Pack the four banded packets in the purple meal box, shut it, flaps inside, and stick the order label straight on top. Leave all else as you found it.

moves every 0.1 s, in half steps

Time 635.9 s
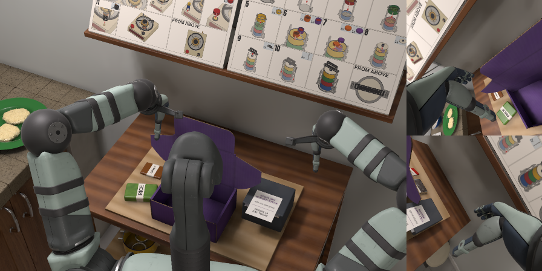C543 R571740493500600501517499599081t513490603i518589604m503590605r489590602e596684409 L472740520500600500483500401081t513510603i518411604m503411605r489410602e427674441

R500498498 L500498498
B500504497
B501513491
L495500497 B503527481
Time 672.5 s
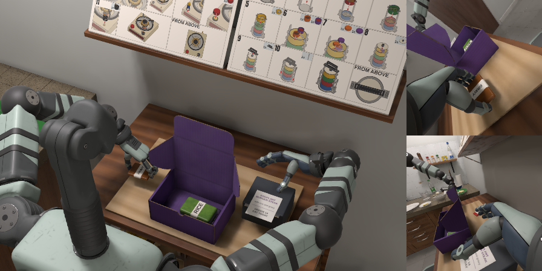C543 R545769500420550468463500593081t513485601i518594602m503594603r489594600e560729428 L453802536504600502409503541064t513497605i518420606m503420605r490421602e391711505

L449456398505510491500
L482446396504510494500
L529440410502506499500
L572442426500502504500e528460485
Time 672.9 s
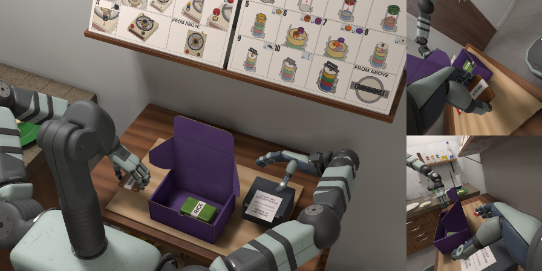C543 R545769500420550468463500593081t513485601i518594602m503594603r489594600e559729428 L451789514509599506412505547064t513497605i518420606m503420605r490421602e380697497

L603458440499500507500
L614480451497500508500
L620500459497498508500
L620514465496498506500
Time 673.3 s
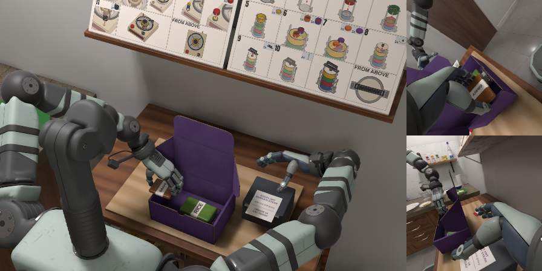C543 R545769500420550468463500593081t513485601i518594602m503594603r489594600e559729428 L475787505502600504411500546064t513497605i518420606m503420605r490421602e397694498

L617528471495500504500
L606540478493500503500
L575550486
L541552493497500499500
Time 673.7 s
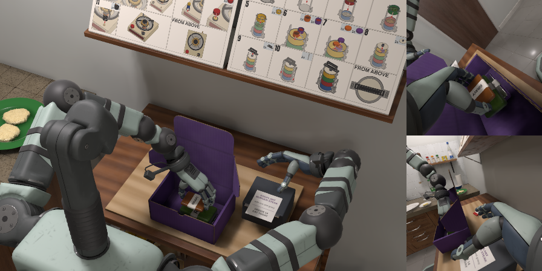C543 R545769500419550468463500593081t513485601i518594602m503594603r489594600e560729428 L495796501499600500411499546064t513497605i518420606m503420605r490421602e418702500

L514544496
L499530498
L496514500
Lt500489500i500505501r500503500
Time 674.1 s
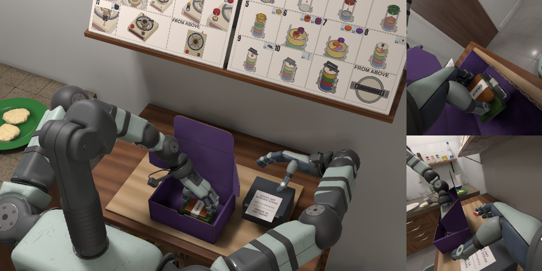C543 R545769500420550468463500593081t513485601i518594602m503594603r489594600e560729428 L496801501500600500411500546064t513497605i518420606m503421605r490421602e422707501

hold
hold
Lt500493500i500503500m500502500r500502500
Lt500498500i500501500m500501500r500501500
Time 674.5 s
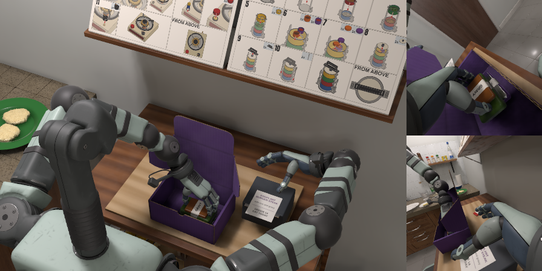C543 R545769500420550468463500593081t513485601i518594602m503594603r489594600e559729428 L496801501500600500411500546064t513497605i518421606m503421605r489421602e422707501

Lt500501500i500499500m500499500r500499500
Li500499500
Li500499500m500498500r500498500
Lt500500501i500498500m500498500r500498500
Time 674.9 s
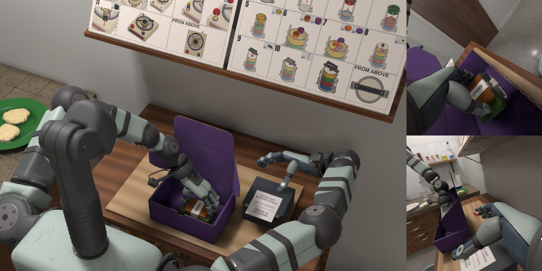C543 R545769500420550468463500593081t513485601i518594602m503594603r489594600e559729428 L496801501501600500411500546067t513499605i518419606m504420605r489420602e422707501

Lt500503500i500498500m500495500r500496500
Lt500509499i500494498m500492500r500494500
Lt499510498i500494498m500492500
Lt499509498i500495499m500493501
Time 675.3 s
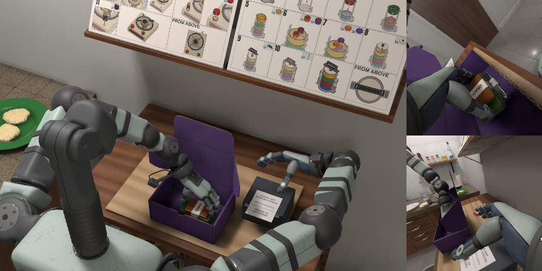C543 R545769500420550468463500593081t513485601i518594602m503594603r489594600e560729428 L496801501500600500411500546081t513508604i518413604m503412605r489414602e422707501

Lt499503500m500498501
Li500501500
Lt500498501i500502501m500502500
Li500502501m500500499
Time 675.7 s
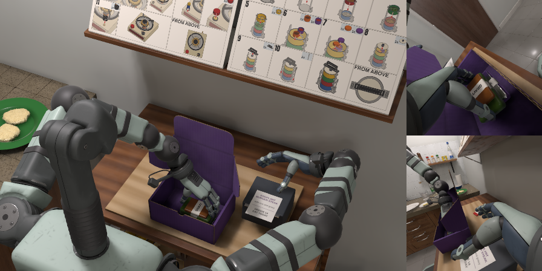C543 R545769500420550468463500593081t513485601i518594602m503594603r489594600e560729428 L496801501500600500411500546081t512509604i518412605m503410605r489413602e422707501

L496492500t501497501i500504501m500501500r500502500
L497476499t500492502i500506502m500502501r501500500
L492456501t501500500i500499500m500503500r500499500
L471436509500498496500t500501500i500498500e453466497
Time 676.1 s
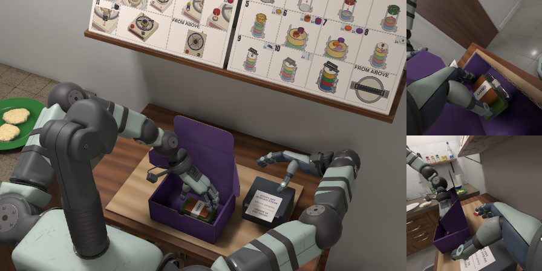C543 R545769500420550468463500593081t513485601i518594602m503594603r489594600e560729428 L495795501500600500411500546079t513506605i518415606m503413605r490413602e420704500

L446424516501498488500t500503499
L424422526502498484500
L412426533501496482500
L407426538501496482500
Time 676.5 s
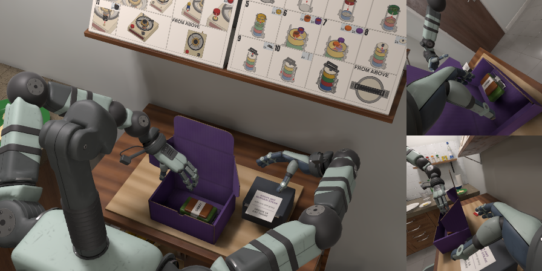C543 R545769500420550468463500593081t513485601i518594602m503594603r489594600e560729428 L479779507512599501410510543081t513508604i518414605m503413605r489413602e400695499

L411426540501496482500
L416428547503496481500
L418432557503498481500
L427440571502498484500
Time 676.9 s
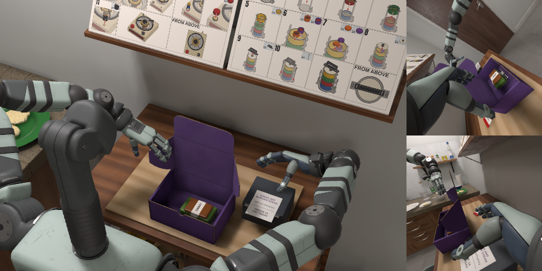C543 R545769500420550468463500593081t513485601i518594602m503594603r489594600e559729428 L462764518526597503412522542081t513507604i518414605m503413605r489413602e377693493

L441458584502498486500
L470494595
L504532595504500500500
L539562577507500506500
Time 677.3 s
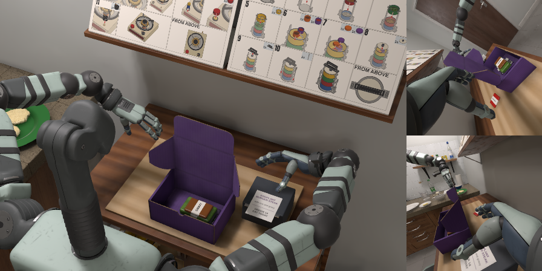C543 R545769500420550468463500593081t513485601i518594602m503594603r489594600e559729428 L458766538529595505412524542081t513508604i518414605m503413605r489413602e377699497

L562578553509500509500
L574584532509500511500
L578584522510500513500
L581586514508500514500
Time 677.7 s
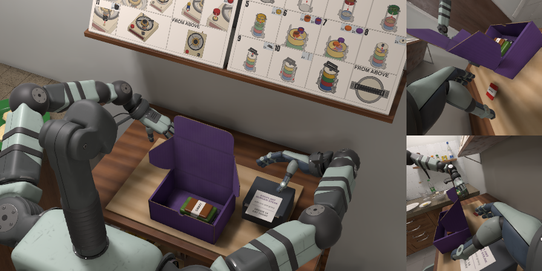C543 R545769500420550468463500593081t513485601i518594602m503594603r489594600e560729428 L472782546522597510411515543081t513508604i518414605m503413605r489413602e396709505

L581586509508502514500
L581588505510502513500
L574580504509502511500
L560562501509502509500
